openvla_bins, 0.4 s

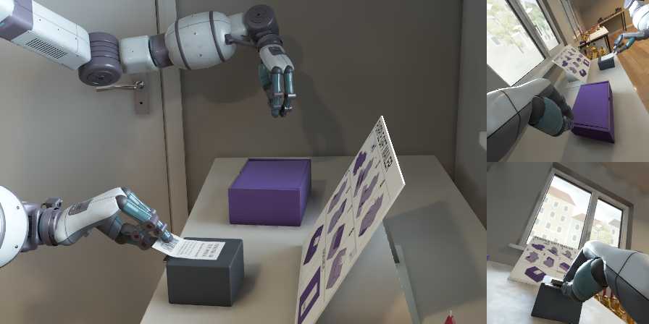R -145 134 1195, 84 51 21, 54 -68 -50, 0, tips 22 48 152, 25 65 155, 8 54 86. L 82 -131 1713, 3 100 8, -40 -6 92, 0, tips 21 -52 153, 30 -67 155, 6 -63 154. Base. Camera 543, -4 -96 -27

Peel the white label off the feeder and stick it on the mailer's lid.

126 87 117 128 128 128 0 128 124 129 128 132 130 128 128 124 128 128 128 128 128 128 0 128 128 128 128 128 128 128 128 128 128 128 128
